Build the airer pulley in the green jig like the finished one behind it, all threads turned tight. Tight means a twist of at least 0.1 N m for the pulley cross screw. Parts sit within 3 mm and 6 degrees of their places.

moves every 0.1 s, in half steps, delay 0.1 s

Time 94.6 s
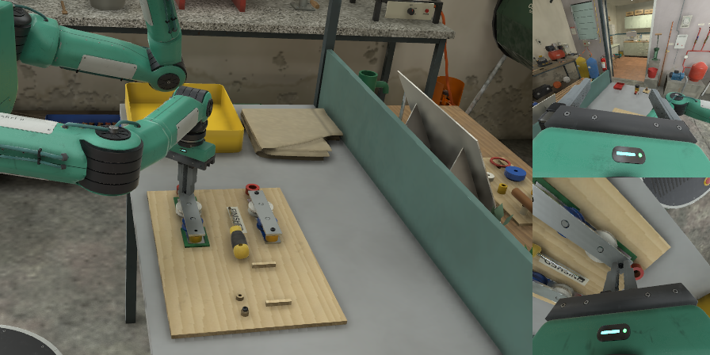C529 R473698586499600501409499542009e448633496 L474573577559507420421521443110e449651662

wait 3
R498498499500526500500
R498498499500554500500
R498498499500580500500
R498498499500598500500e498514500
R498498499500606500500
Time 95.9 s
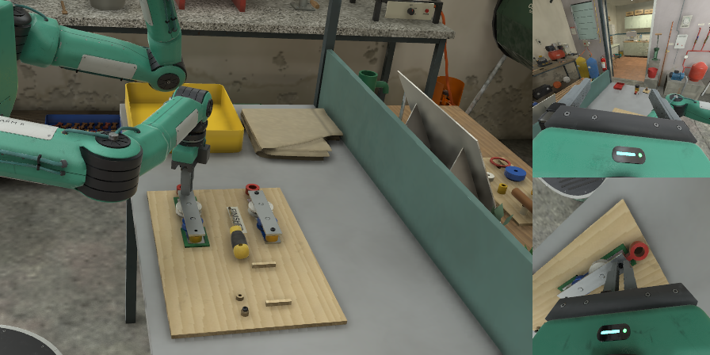C529 R473698586499600501536499593009e448636496 L474573577559507420421521443110e448651662

R498498499500608500500
R498498499500608502500
R498498499500608502500e496522501
R498498499500608500500
R498500499500608500500
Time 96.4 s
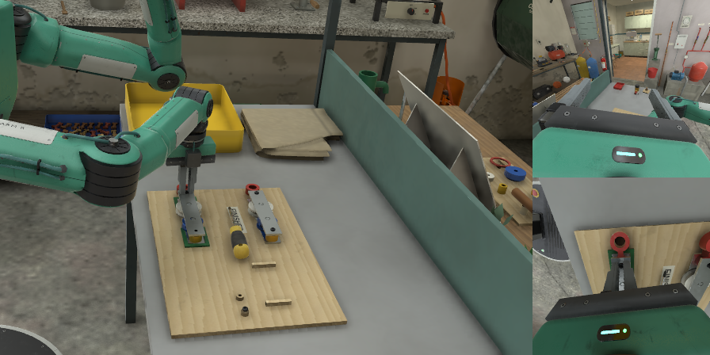C529 R473698586499600501599500517009e447640496 L474573577559507420421521443110e448651662

R498500499500606500500
R498500499500606500500
R498500499500608500500
R498500499500610502500
R498500499500608502500
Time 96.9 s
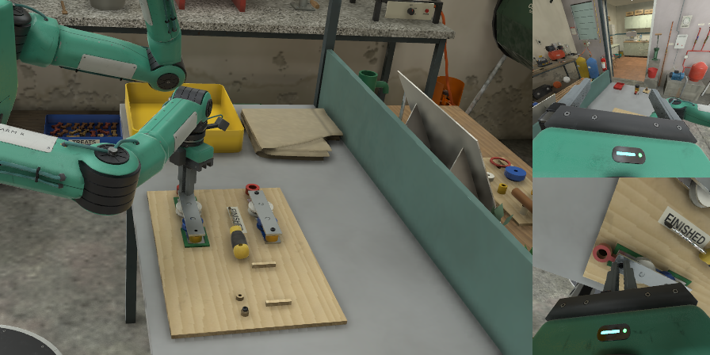C529 R473698587500600501565501424009e447643496 L474573577559507420421522443110e448651662

R498500499500608500500
R498500499500608500500
R498500499500608500500
R497500497500608502500
R497500497500606502500e493528506
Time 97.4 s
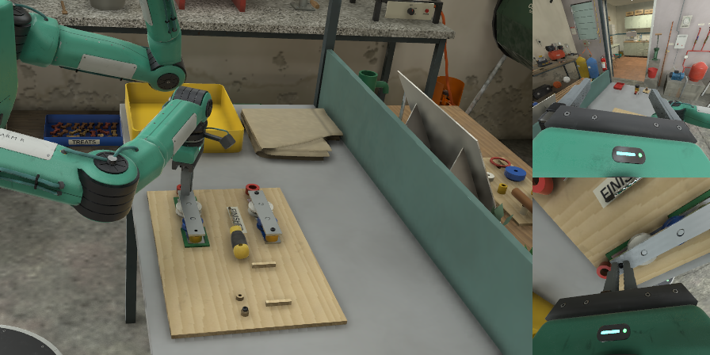C529 R473698587500600501468501405009e446647496 L474573577559507420421521443110e448651662

R497500497500608500500
R497500497498608500500
R497502497499604502500
R497502497500588502500
R497502497500564500510
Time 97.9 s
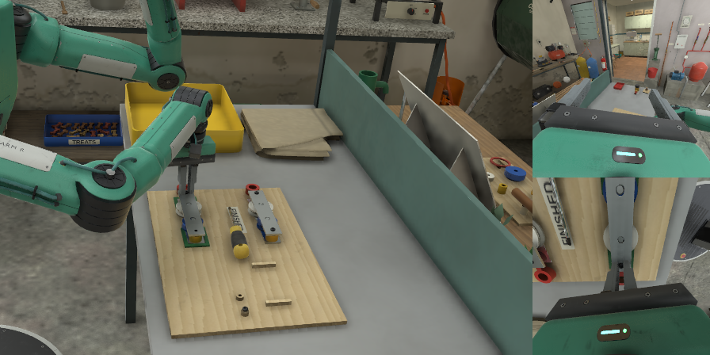C529 R473698587500600502403500475009e444653497 L474573577559507420421521443110e448651662

R497502497498536500508
hold
hold
R498498499500494500500
R498498499502474500500
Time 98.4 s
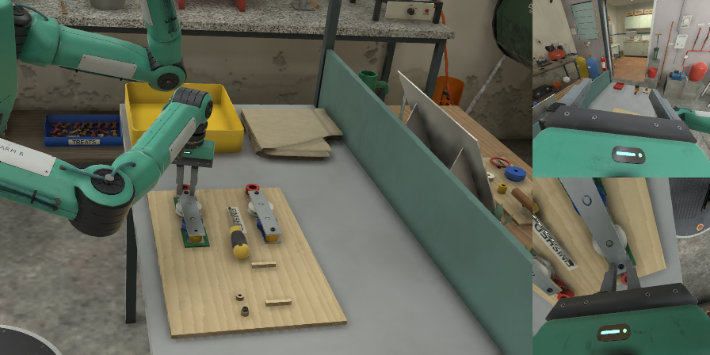C529 R473698586500600501400500498017e444653497 L474573577559507420421521443110e448651662

R498498499502450500500
R498496499500422500500
R498496499500402500500
R498496500501394498500
R498498499501392498500
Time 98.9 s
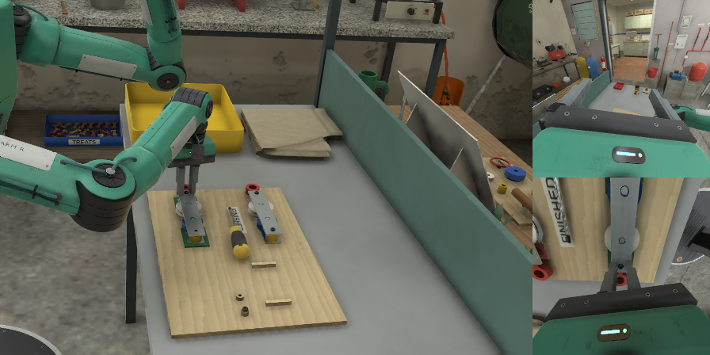C529 R473698586499600501423500436017e445649496 L474573577559507420421521443110e448651662

R500498498500392500500
R500498498500392500500
R498496499501392498500
R498496499501392498500
R498498499500392500500
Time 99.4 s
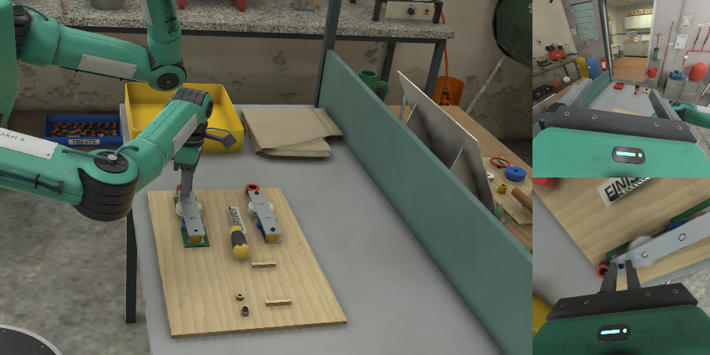C529 R473698587500600502516502401017e447643496 L474573577559507420421521443110e448651662

R498498499500392500500
R498496499501392498500e502494500
R498498499501394498500
R498498499500392500500
R500496498500392500500
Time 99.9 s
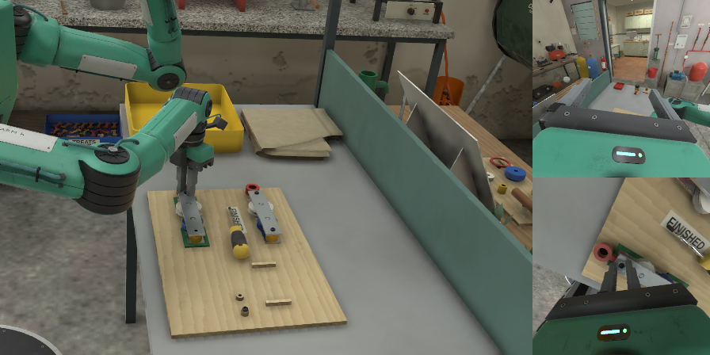C529 R472698587500600502593501463017e447640496 L474573577559507420421521443110e449651662

R500496498501392498500
R498498499501392498500
R498498499500392500500
R498498499500392500500
R498498499500392498500
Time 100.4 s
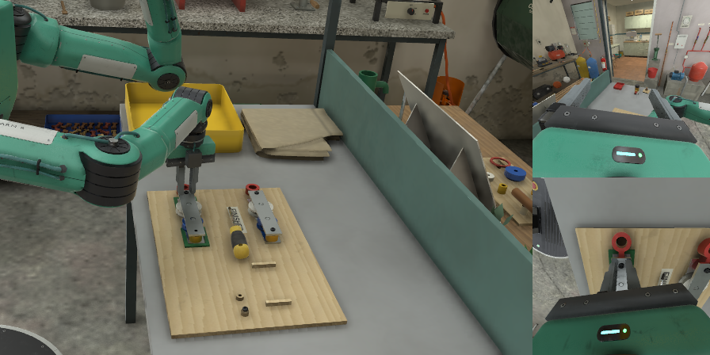C529 R473698587499600502579500561017e448637496 L474573577559507420421522443110e448651662

R498498499500392498500
R498498499500392500500
R498498499500392500500
R498496499501392498500
R498496499501392498500
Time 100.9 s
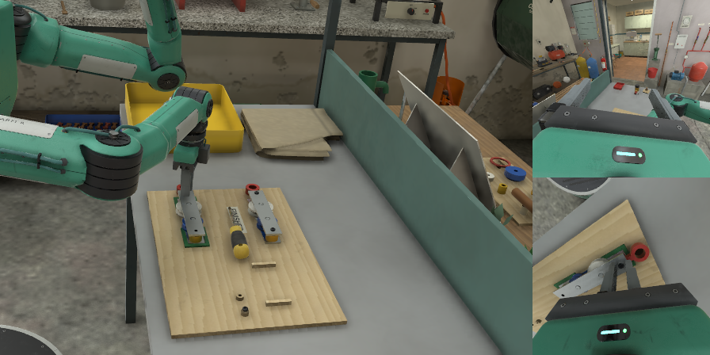C529 R473698587500600501488499599017e448634495 L474573577559507420421521443110e448651662

R500498498500394498500
R498498499500396500500
R498498499500412500500
R498498499500436498500
R498498499500466498500
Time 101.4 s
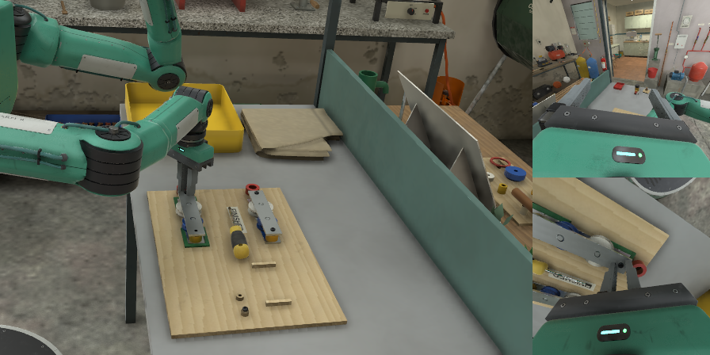C529 R473698587499600502414499551017e448632496 L474573577559507420421521443110e448651662

R498498499500488500500
hold
R498498499500500500483
hold
hold
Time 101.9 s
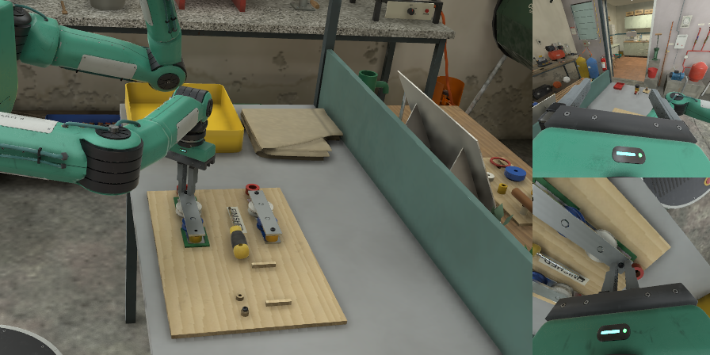C529 R473698587500600501409499542009e448632496 L474573577559507420421521443110e448651662

hold
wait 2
R498498499500526500500
R498498499500554500500
R498498499500580500500
R498498499500598500500e498516500
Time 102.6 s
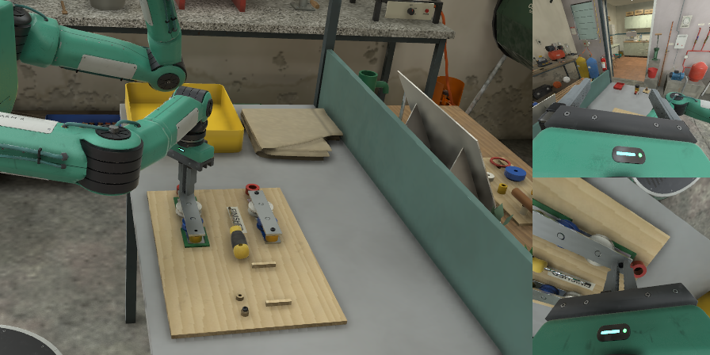C529 R473698587500600501431499572009e448633496 L474573577559507420421521443110e448651662

R498498499500606502500
R498498499500602502500
R498498499500578500500
R498498499502550500500
R498498499502538500500
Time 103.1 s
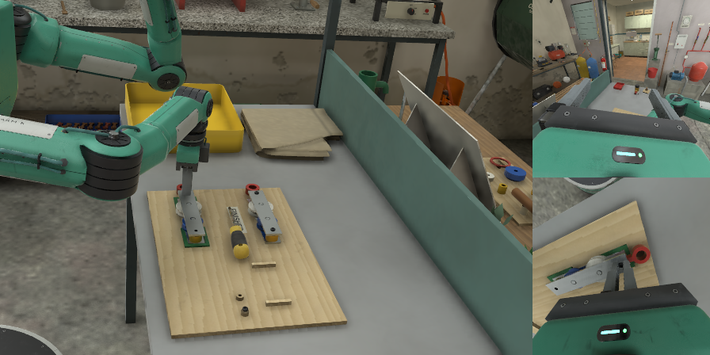C529 R473698586500600501503499600009e448635496 L474573577559507420421521443110e448651662

R498498499500536500500
R498498499500536500500
R498498499500540500500
R498498499500564500500
R498498499500592502500
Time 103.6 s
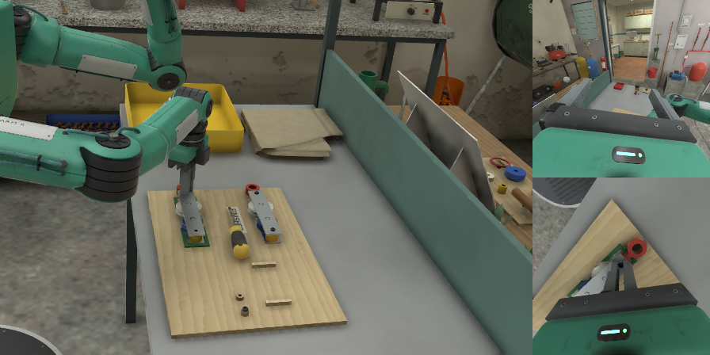C529 R473698586500600501546499589009e448636496 L474573577559507420421521443110e448651662

R498498499500606502500
R498498499500604500500
R498498499500578500500
R498498499500550500500
R498498500500538500500
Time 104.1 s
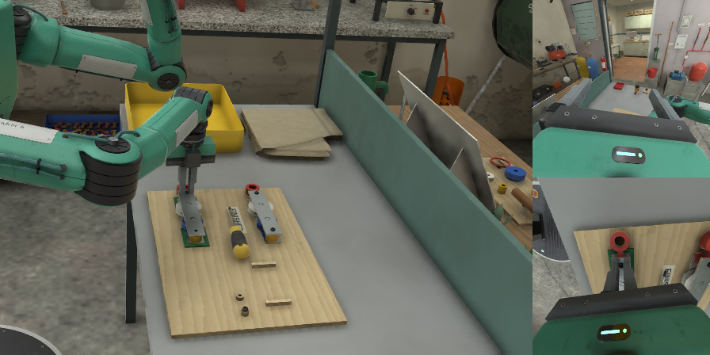C529 R473698586500600501596500529009e448637496 L474573577559507420421521443110e448651662

R498498500500534500500
R498498500502534500500
R498498499502540500500
R498498499500566500500e497518503
R498498499500594500500
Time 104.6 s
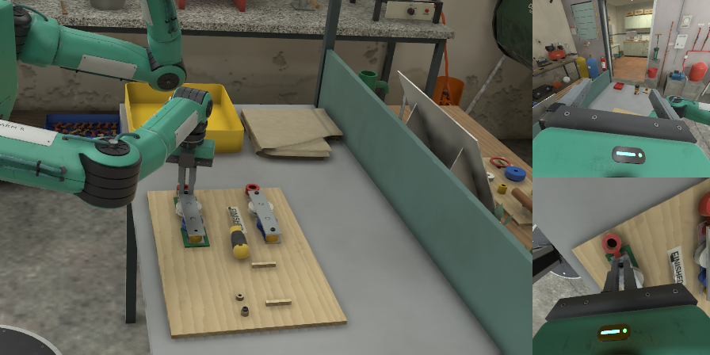C529 R473698586500600501599501485009e447640496 L474573577559507420421521443110e448651662

R498498499500606500500
R498500499500606502500
R498500499500606502500
R498500499500602500500
R498500499500578500500
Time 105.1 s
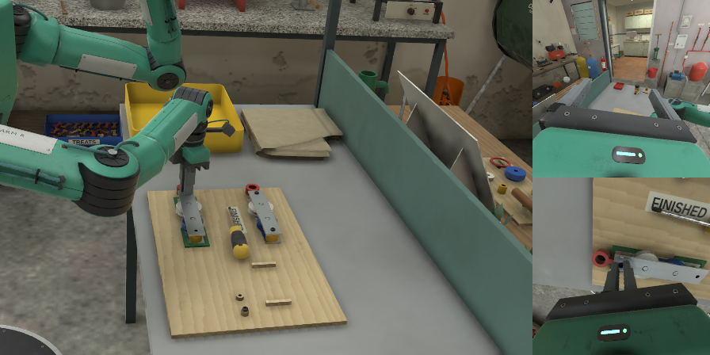C529 R472698587500600501541502409009e447643496 L474573577559507420421522443110e448651662

R498500499500552500500
R498500499500538500500
R498500499500536500500
R498500499500536500500
R498500499500540500500
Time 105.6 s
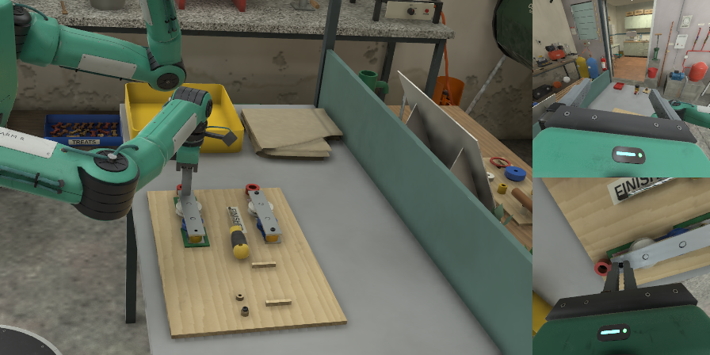C529 R473698587500600502500502400009e446645496 L474573577559507420421521443110e448651662

R498500499500564500500
R497500497500588500500
R497500497500574502500
R497500497500550502500
R497500497498538500500
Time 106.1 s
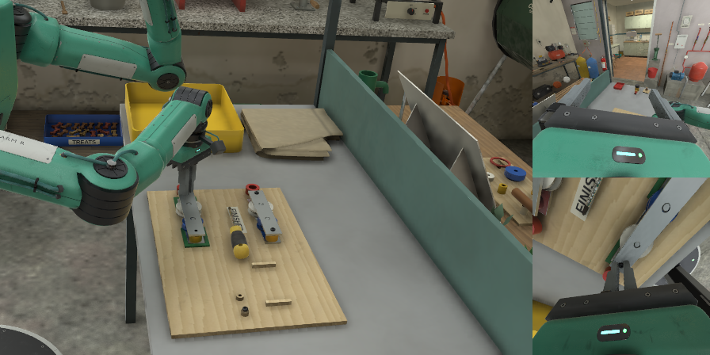C529 R473698587500600502442502418009e446647496 L474573577559507420421521443110e448651662

R497500497498536500500
R497500497500536500500
R497500497500540500500
R497500497499566502500
R497500497499586502500e494524508
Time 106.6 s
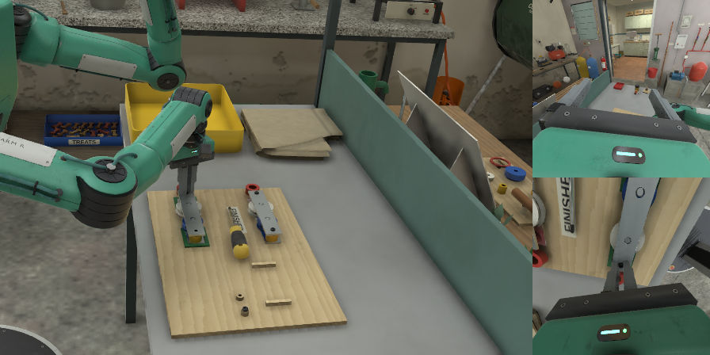C529 R473698587500600502413500451009e445649497 L474573577559507420421521443110e448651662

R498498499500488500500
hold
hold
hold
hold
R498498499502500500511
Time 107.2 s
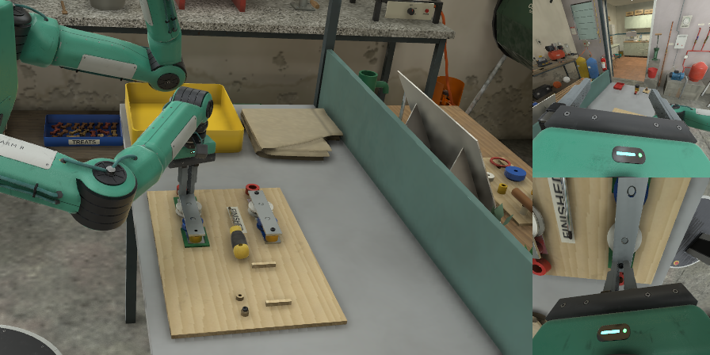C529 R473698587500600501415500447009e445650497 L474573577559507420421521443110e448651662

hold
hold
R498498499
R498496499
R498484499
R499468496500498498500
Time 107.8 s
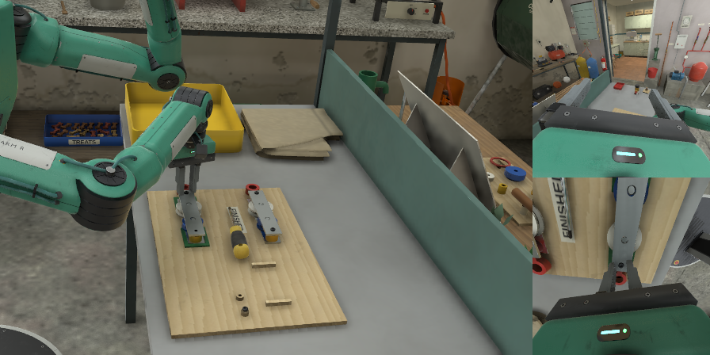C529 R473697587500600502415501447020e445649496 L474573577559507420421521443110e448651662

R504454483500492498500
R510446465500486500504
R521456437500480502500
R532472414500474500500
R536486403500472500500
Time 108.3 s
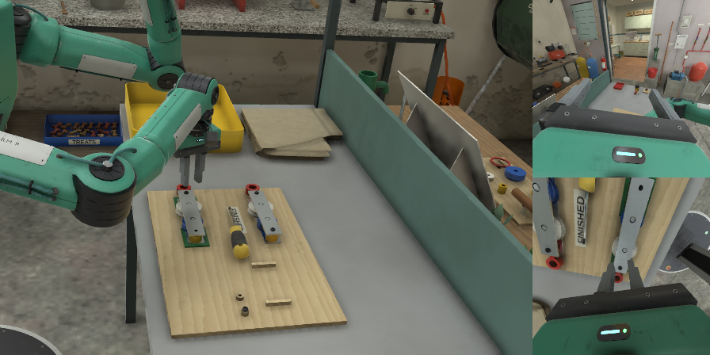C529 R478686574500600502425501434024e446643486 L474573577559507420421521443110e448651662

R538494402500472500500
R536498403500472500500
R536498403500472500500
R536498403500474500500
R537498400500474500500
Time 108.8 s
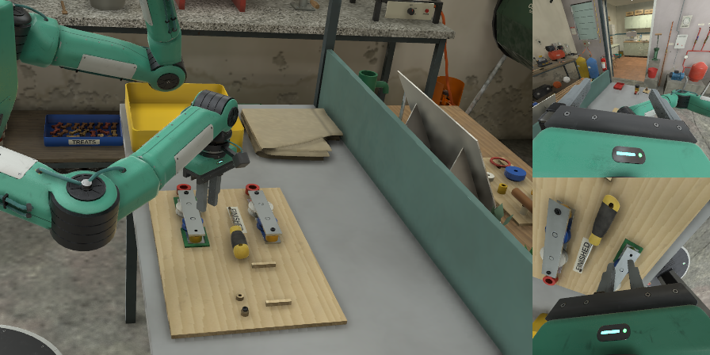C529 R489686547499600502445501417024e443641466 L474573577559507420421521443110e448651662

R537498400500472498500
R536498403500472498500
R536500403500472500500
R536500403500472500500
R538498402500472498500
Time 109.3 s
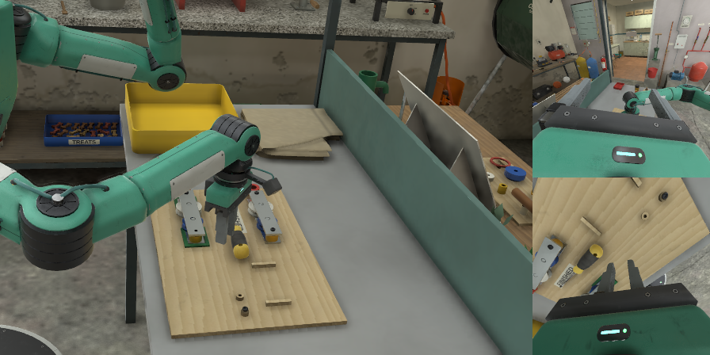C529 R501686520499600502469501405024e438638450 L474573577559507420421522443110e448651662

R538498402500472498500
R534508405500472500500
R532518412500474500500
R523532435500478498500
R514542457498482499500
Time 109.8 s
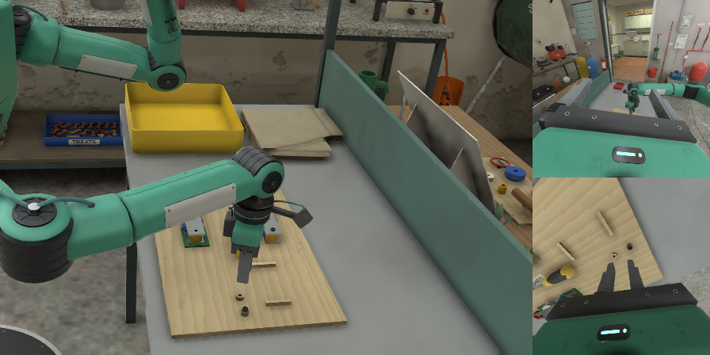C529 R511690497500600502493502400024e433638442 L474573577559507420421522443110e448651662

R505538480498486499500
R501528496500492498500
R496514501500496500500
hold
R498498500
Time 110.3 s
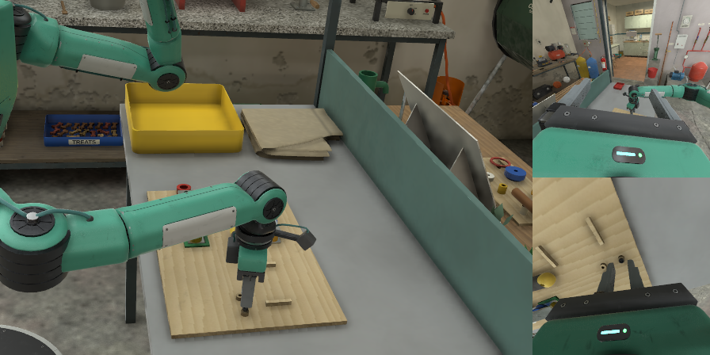C529 R512697494500600501501501400024e433641442 L474573577559507420421522443110e448651662

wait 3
R499498502
hold
hold
R498498500
hold
hold
R496506499
R496516499500502498500
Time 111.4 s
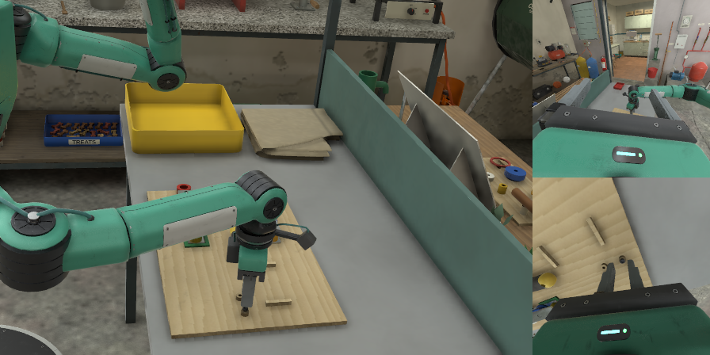C529 R512697494500600501501501400024e433641443 L474573577559507420421522443110e448651662

R495518497
R497516497
R498512499498500500500
R498508500
hold
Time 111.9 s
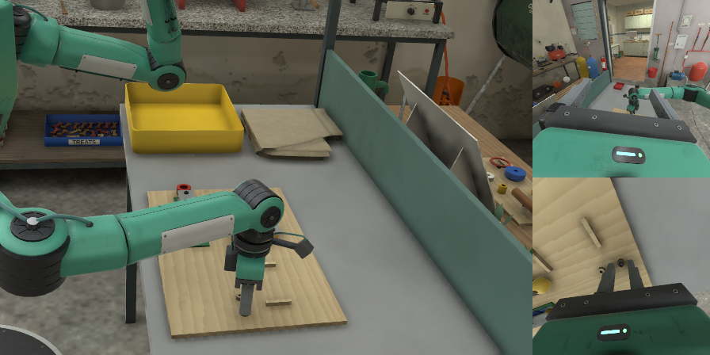C529 R511702494500600500500500400024e433643443 L474573577559507420421522443110e448651662

R498500500
R498498500500500500476
hold
hold
hold
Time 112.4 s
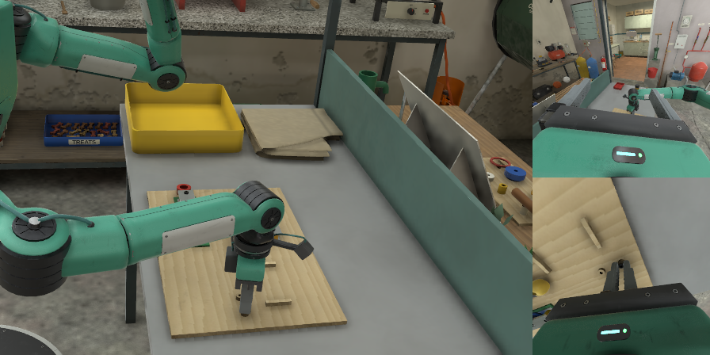C529 R511702494500600500500500400009e433643443 L474573577559507420421522443110e448651662

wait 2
R498488499
R496476499
R496462501500492500500
R494450508500482500500
R487440522500476500500
